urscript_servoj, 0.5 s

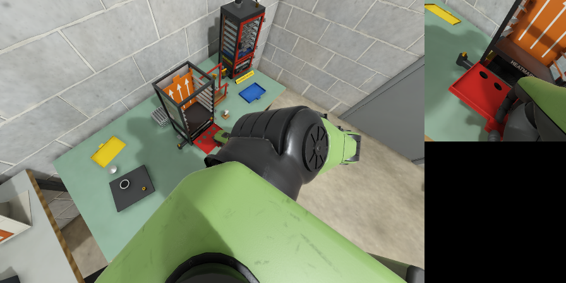R joints -48 42 116 -28 45, 253 -319 820, 7 2 -100, 100 -5 7, 5, tips 18 32 107, 18 60 109, 7 43 66, -10 38 59. Torso joints 805. Base. Head -52 65. Camera 88 -48 1538, 26 -33 -91, -78 -62 0
servoj([-0.8432, 0.7402, 2.0297, -0.4808, 0.7904])
rq_move(242)
set_thumb([0.018, 0.032, 0.107])
set_index([0.018, 0.060, 0.109])
set_middle([0.007, 0.043, 0.066])
set_ring([-0.010, 0.038, 0.059])
set_torso([0.805])
set_base([0.000, 0.000, 0.0000])
set_head([-0.9002, 1.1343])

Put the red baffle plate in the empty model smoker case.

servoj([-0.8081, 0.7340, 2.0315, -0.5427, 0.7166])
rq_move(255)
set_thumb([0.020, 0.048, 0.097])
set_index([0.022, 0.043, 0.098])
set_middle([0.006, 0.043, 0.066])
set_base([0.000, 0.000, -0.0005])
